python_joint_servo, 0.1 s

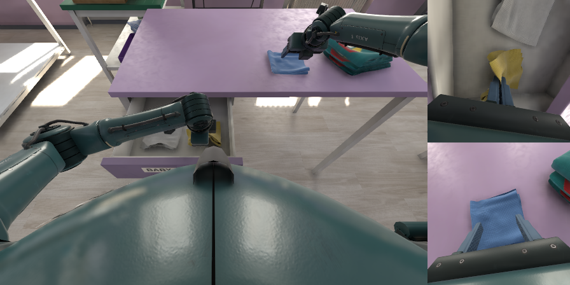R joints 92 32 -113 55 -100 39 38, 734 -305 874, 64 -4 -77, -5 -100 1, 72. L joints 52 22 -76 104 37 -92 -15, 443 38 762, 34 0 -94, 94 -1 34, 2. Torso joints 336. Base. Head 0 57. Camera 99 0 1250, 54 0 -84, 0 -100 0
right.servo_j([1.608, 0.560, -1.967, 0.955, -1.747, 0.674, 0.656])
right.gripper.move(0.072)
left.servo_j([0.916, 0.375, -1.331, 1.822, 0.643, -1.605, -0.268])
left.gripper.move(0.002)
torso.move(0.336)
base.move(0.000, 0.000, 0.000)
head.move(-0.001, 0.999)

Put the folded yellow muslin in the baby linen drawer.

left.servo_j([0.906, 0.367, -1.320, 1.785, 0.692, -1.602, -0.293])
left.gripper.move(0.000)
